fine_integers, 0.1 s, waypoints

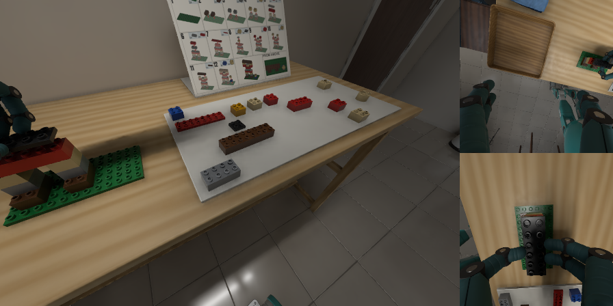R 475 83 859, 1 0 -100, 98 -21 1, 25, tips 0 -23 130, 12 19 130, -12 19 130. L 441 400 1124, 0 0 -100, 0 -100 0, 126, tips 0 75 145, 12 -74 147, -12 -74 147. Base. Head -39 46. Camera 169 -51 1000, 54 -44 -72, -63 -78 0
47450,8290,85906,24373,19788,126,2480,0,-2307,13018,1151,1884,13012,-1151,1882,13010,44067,40009,112430,31409,9,67,12610,0,7514,14544,1151,-7404,14655,-1152,-7404,14655,0,0,0,-6794,7983

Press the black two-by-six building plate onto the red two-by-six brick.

47450,8290,85506,24437,19843,98,978,0,-510,11819,1151,665,12431,-1151,680,12507,44124,40019,112490,31400,-3,273,12610,0,7514,14544,1152,-7404,14656,-1151,-7404,14656,-19,-35,-4,-6772,7975
